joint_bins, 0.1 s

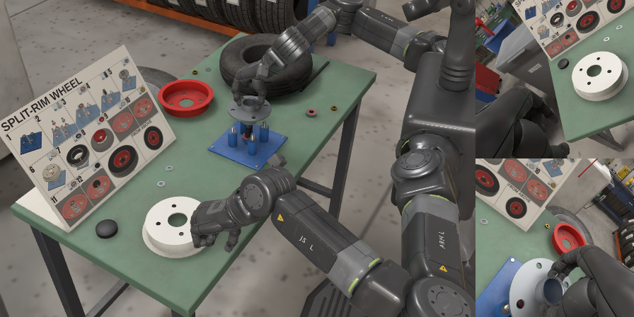R joints 99 28 -84 110 -121 97 -91, 494 -65 149, 0 0 -100, 98 -18 0, 38, tips 17 19 124, 23 72 126, 7 72 125, -10 43 56, -22 41 51. L joints 66 103 -49 126 86 -64 29, 372 417 167, 0 0 -100, -100 1 0, 19, tips 15 -23 125, 15 -70 125, 6 -43 74, -10 -40 66, -21 -40 60. Torso joints 247. Base. Camera 92 984 940, 29 -69 -66, -92 -38 0

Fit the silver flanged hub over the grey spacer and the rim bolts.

127 127 125 127 126 129 129 61 128 128 128 128 128 128 128 128 128 128 128 128 128 128 128 128 128 128 128 128 128 128 49 128 128 128 128 128 128 128 128 128 128 128 128 128 128 128 128 128 128 128
